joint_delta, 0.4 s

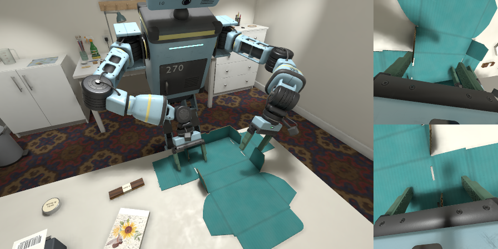R joints 102 32 -109 108 -139 67 -89, 513 -125 818, 49 2 -87, 4 -100 0, 110. L joints 102 26 -88 71 -81 66 -137, 601 91 906, 4 -42 -91, 3 -91 42, 99. Torso joints 443. Base. Camera 954 -304 1391, -74 27 -62, 36 93 -2

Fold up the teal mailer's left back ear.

R493499496499481497509501 L498371446412439505557501 T498 B500500499
